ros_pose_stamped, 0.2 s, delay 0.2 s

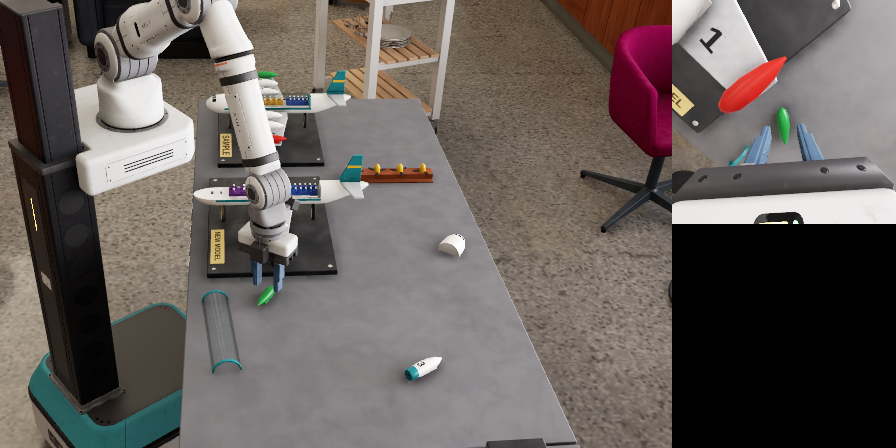R 45 -527 44, 0 0 -100, 38 -92 0, 37. Base. Camera -778 -1566 1073, 58 60 -55, 74 -67 5
pose: {position: {x: 0.0446, y: -0.5273, z: 0.0444}, orientation: {x: -0.981, y: -0.196, z: 0.000, w: 0.000}}
gripper: {position: 0.0366}
base: {forward: 0.0000, left: 0.0000, turn_left: 0.000}

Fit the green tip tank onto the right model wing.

pose: {position: {x: 0.0446, y: -0.5260, z: 0.0167}, orientation: {x: -0.981, y: -0.194, z: 0.000, w: 0.001}}
gripper: {position: 0.0000}
base: {forward: 0.0000, left: 0.0000, turn_left: 0.001}
